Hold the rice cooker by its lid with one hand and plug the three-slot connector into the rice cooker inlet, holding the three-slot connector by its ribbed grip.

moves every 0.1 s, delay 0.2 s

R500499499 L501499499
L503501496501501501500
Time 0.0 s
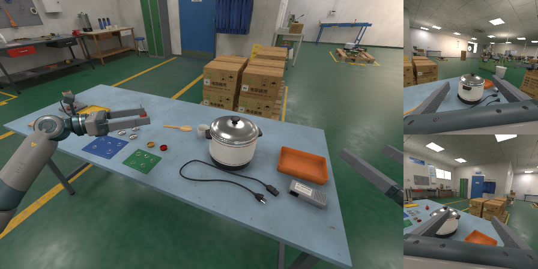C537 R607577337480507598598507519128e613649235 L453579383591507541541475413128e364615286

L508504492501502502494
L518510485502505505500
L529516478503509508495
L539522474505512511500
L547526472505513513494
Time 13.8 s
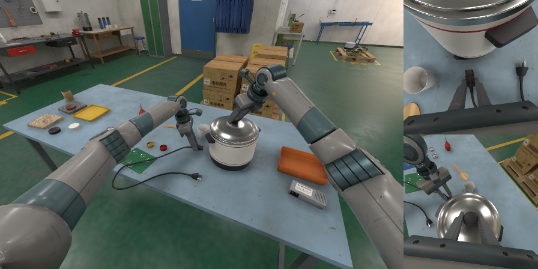C537 R536606415473586542584500554041e591580317 L493653421529596498495499400024e430590349

R499514501
R499516501
R499518501
R499519501 L500500501
hold
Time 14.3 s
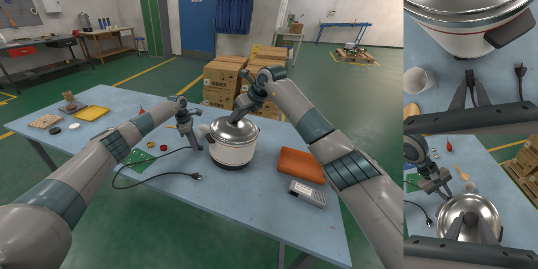C537 R536606417472586543583500555041e590581318 L493653422529596498495500400024e430590350

hold
hold
R499517501
hold
L501500501
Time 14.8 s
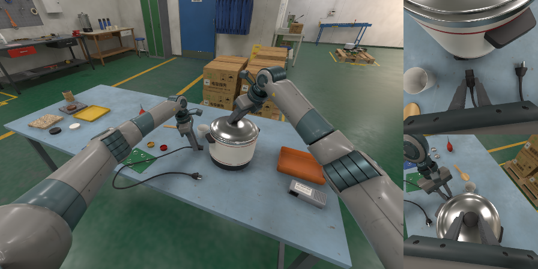C537 R536606417471586543583500556041e590581318 L493653422529596498495500400024e431589350

L503500503500501500500
L505501505500503500500
L508501507500505500500
L510502509500506500500
L511502511500507500500
L511502512500507500500
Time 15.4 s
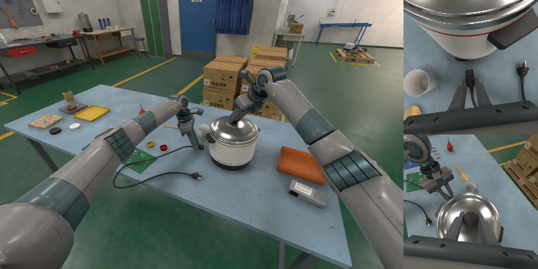C537 R536606417471586543583500556041e590581318 L495653424530595497492499400024e434588351

L510502510500506500500
L507501507500505500500
L504501504
hold
hold
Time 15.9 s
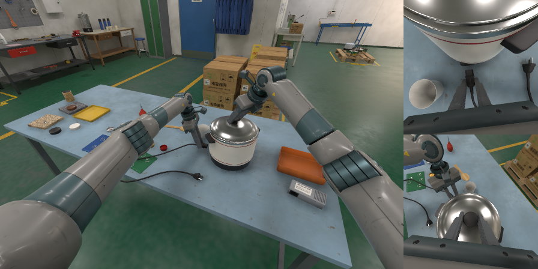C537 R536606417471586543583500556041e590581318 L499654428530595494483499401024e449583354

hold
hold
hold
L500500500
L499501501
hold
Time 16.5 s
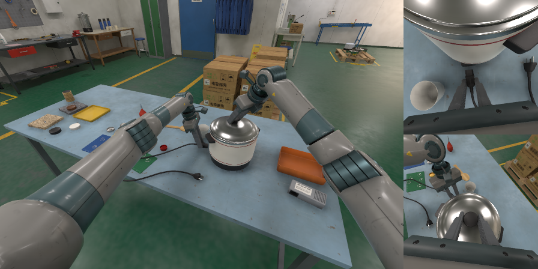C537 R536606417471586543583500556041e590581318 L500654429529595493481499402024e452582354

hold
hold
L501501499500501501500
L502500498
L505500497
L506499497
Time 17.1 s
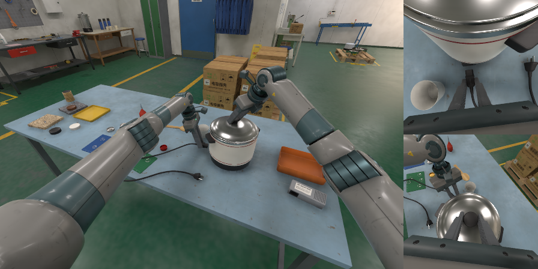C537 R536606417471586543583500556041e590581318 L500654429529595493481499402024e453581354

L506500497500501500500
L504500497
hold
hold
L500500499
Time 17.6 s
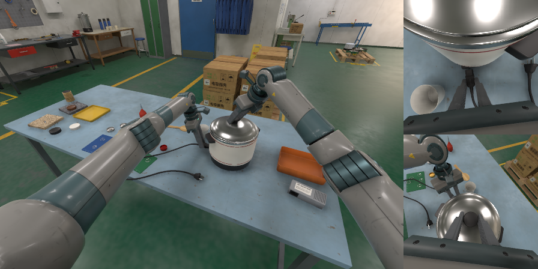C537 R536606417471586543583500556041e590581318 L502654429528596493480499402024e454581354

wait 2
L501499499
L502499499
L503499499501499500500
L504500499
L504501498
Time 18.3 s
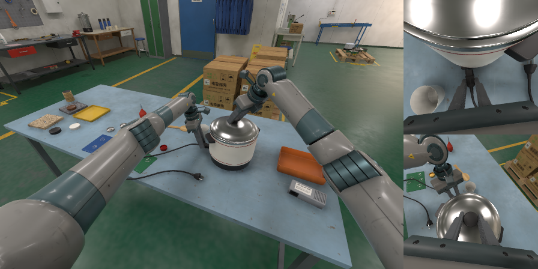C537 R536606417471586543583500556041e590581318 L503654428529596493480499402024e454581354

L505500498500500499500
L506500498
L507500498499500499500
R498518501 L510500498499500498500
R498518502 L512500497
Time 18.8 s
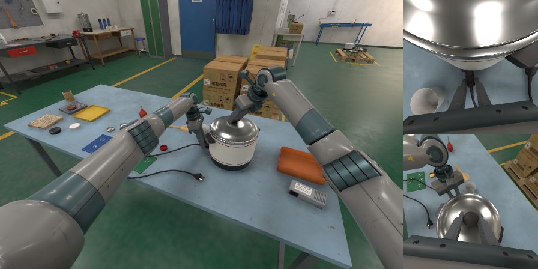C537 R536606417471586543583500556041e590581318 L504654428529596494481500402024e453582353

R497519502 L514500497
R496520502 L515500496500501497500
R496521502 L515500496
R495521502 L518501496499501496500
L519500495
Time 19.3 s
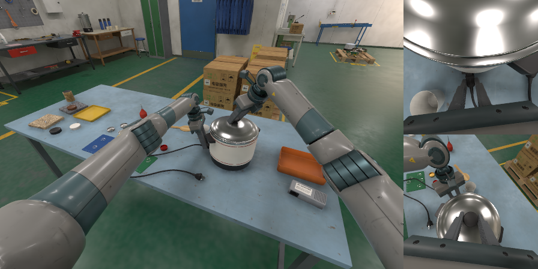C537 R536606417472586543583500556041e590581318 L507654428529596494481499402024e456582354

R497522502 L521500495499501496500
L521500495
hold
R498522501
hold
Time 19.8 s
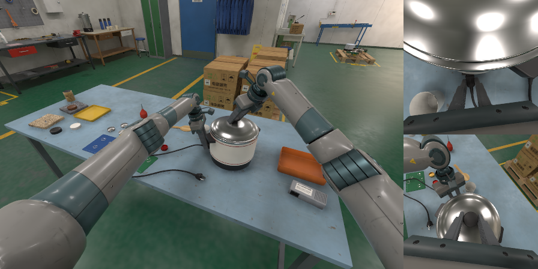C537 R536606417472586542583499556041e591581319 L508654428529595493481499402024e458582354

hold
R496522502 L514500496
L511500497500500497500
L507500498
L504500499500500498500
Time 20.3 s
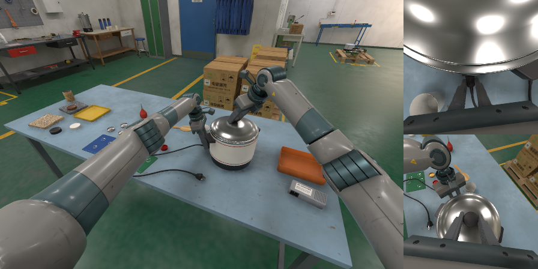C537 R536606417472586543583500556041e591581319 L508654428529595493481499402024e458581354

R498522501 L502500499500500499500
L500500499
R497521502 L499500500
hold
hold
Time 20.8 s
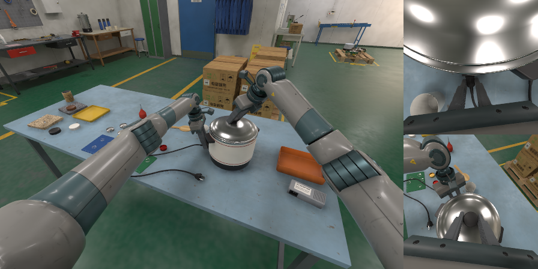C537 R535606417471586543583500556041e590581319 L507654428529596494481500402024e455582354

hold
hold
R497516501 L499500499
R499511500 L500500499500500500516
R500505499 L500500499
R501500497498500500524 L501500499
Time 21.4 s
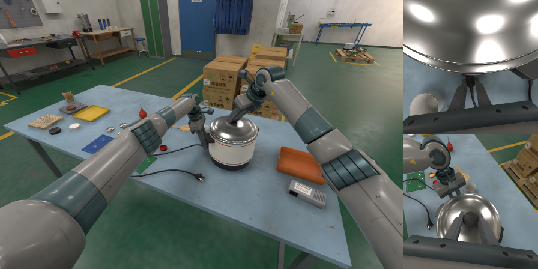C537 R535606417472586543583500556041e589581319 L507654427530595494481499402024e455582353

R501499497
R501499497499500500500
L500498497
R501498497 L498497496
R501495497 L497495497
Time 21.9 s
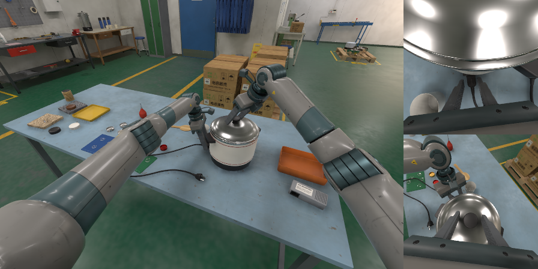C537 R536606415472587541583500556065e590580317 L508654426529595493481499402040e454582352

R502491496500500500505 L495491498500500500507
R504482492 L491484499
R507474489500500500505 L486476500500500500506
R509466486 L482470501
R509463484500500500503 L480466501500500499505
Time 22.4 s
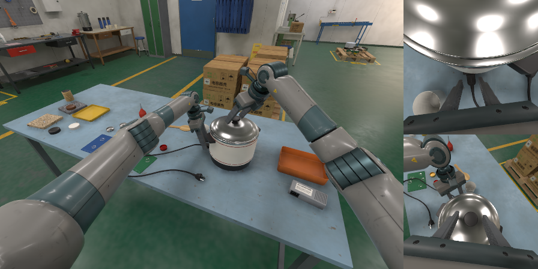C537 R536603414472587542583500556070e591579317 L506652427529595493481499402047e452581352

R509464485 L480467501
R508467486e505485501 L482470501
R507475489e501489502 L487477500
R504482492 L492484500
L495491499
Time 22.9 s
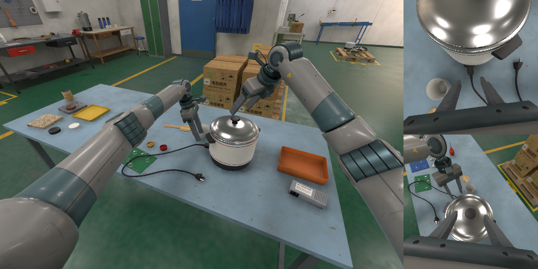C537 R540588409472586542583500556078e596572317 L498638428530595494481499402058e443576354

R502496497 L498496498500500501503
R501499498
hold
hold
hold
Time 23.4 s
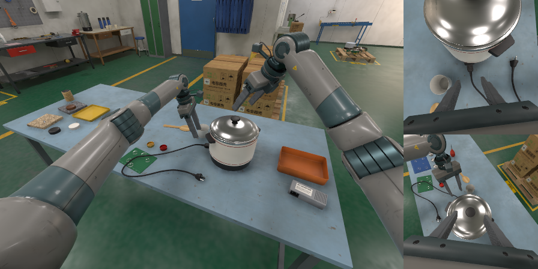C537 R541583407472587542583500556078e597570317 L495634429530595493481499402061e442574354

L500498498
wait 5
L500499497
L500498495
hold
hold
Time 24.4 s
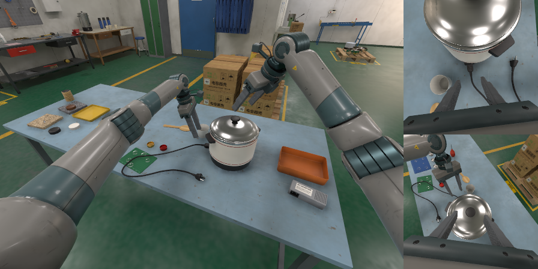C537 R541584407472587542583500556078e597570317 L495634429529595493481499402061e442574354

hold
L494499495500500500497
L486499492
L470499486501500502500
L457499481501501503496
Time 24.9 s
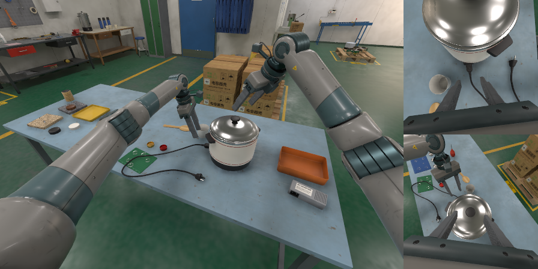C537 R541584407472587542583500556078e597570317 L494634428529595493481499402058e440574354

L446500477501501503500e446515488
L441501474501501503497
L438502474500501504500
L437503473500501505500
L437504473500502505500
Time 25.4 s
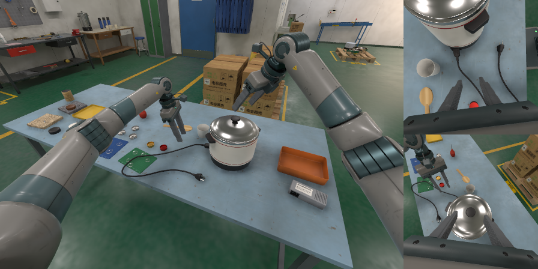C537 R541583407472587542583500556078e597570317 L476634420526597495480501402051e418580349

L437505473501502505495
L437505474501502506500
L438507474501501506497
L438510474501502507500
L439513474501502508500
